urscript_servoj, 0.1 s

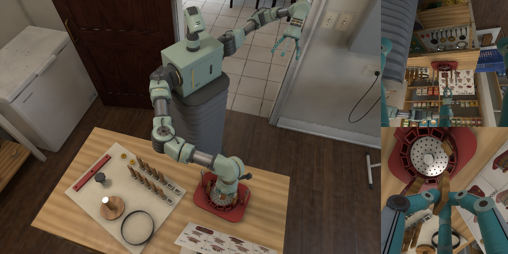R joints 100 37 -101 68 -114 109 -130, 598 -295 230, -4 1 -100, 56 -82 -3, 5, tips 0 -15 147, 7 5 144, -7 5 144. L joints 110 107 -77 109 -99 129 22, 258 467 362, 22 -54 -82, 65 71 -29, 142, tips 0 82 147, 71 -41 147, -71 -41 147. Torso joints 491. Base. Camera 845 -632 1279, -47 34 -81, 62 78 -4
servoj([1.7421, 0.6421, -1.7683, 1.1781, -1.9868, 1.8958, -2.2606]) # right
rq_move(246) # right
set_thumb([0.000, -0.015, 0.147]) # right
set_index([0.007, 0.005, 0.144]) # right
set_middle([-0.007, 0.005, 0.144]) # right
servoj([1.9189, 1.8591, -1.3429, 1.8988, -1.7237, 2.2549, 0.3812]) # left
rq_move(0) # left
set_thumb([0.000, 0.082, 0.147]) # left
set_index([0.071, -0.041, 0.147]) # left
set_middle([-0.071, -0.041, 0.147]) # left
set_torso([0.491])
set_base([0.000, 0.000, 0.0000])

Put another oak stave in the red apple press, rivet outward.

servoj([1.6611, 0.5662, -1.7962, 1.0690, -1.9375, 1.7666, -2.7694]) # right
rq_move(255) # right
set_thumb([0.000, 0.004, 0.136]) # right
set_index([0.005, -0.007, 0.141]) # right
set_middle([-0.004, -0.008, 0.139]) # right
servoj([1.9199, 1.8599, -1.3418, 1.9010, -1.7230, 2.2557, 0.3826]) # left
